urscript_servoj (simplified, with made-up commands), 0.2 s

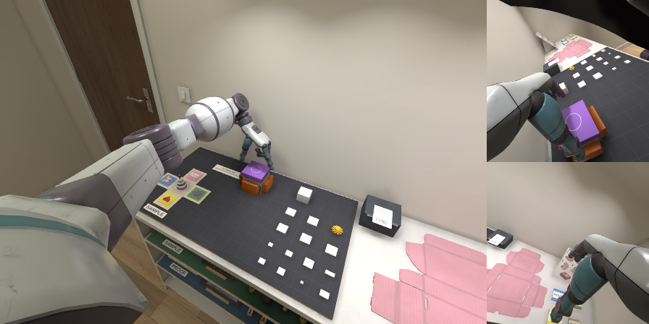R joints 80 70 -32 111 -107 95 -150, 631 -441 534, 0 0 -100, 100 0 0, 119, tips 21 -14 152, 30 130 154, 6 130 155. L joints 79 45 -56 41 108 -91 -88, 770 495 143, -10 -7 -99, -17 98 -5, 85, tips 22 14 152, 22 -130 153, 8 -54 93. Torso joints 532. Base. Head 39 37. Camera 141 55 722, 62 51 -60, 63 -77 0
right: servoj([1.4047, 1.2203, -0.5540, 1.9306, -1.8666, 1.6497, -2.6174])
right: rq_move(0)
right: set_thumb([0.021, -0.014, 0.152])
right: set_index([0.030, 0.130, 0.154])
right: set_middle([0.006, 0.130, 0.155])
left: servoj([1.3738, 0.7897, -0.9842, 0.7194, 1.8795, -1.5838, -1.5419])
left: rq_move(72)
left: set_thumb([0.022, 0.014, 0.152])
left: set_index([0.022, -0.130, 0.153])
left: set_middle([0.008, -0.054, 0.093])
set_torso([0.532])
set_base([0.000, 0.000, 0.0000])
set_head([0.6869, 0.6472])

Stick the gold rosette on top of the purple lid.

right: servoj([1.4039, 1.2216, -0.5534, 1.9308, -1.8658, 1.6487, -2.6177])
left: servoj([1.3556, 0.8045, -0.9758, 0.7941, 1.8787, -1.5594, -1.4931])
left: rq_move(91)
left: set_thumb([0.022, 0.005, 0.154])
left: set_index([0.022, -0.126, 0.154])
set_base([0.000, 0.000, 0.0001])
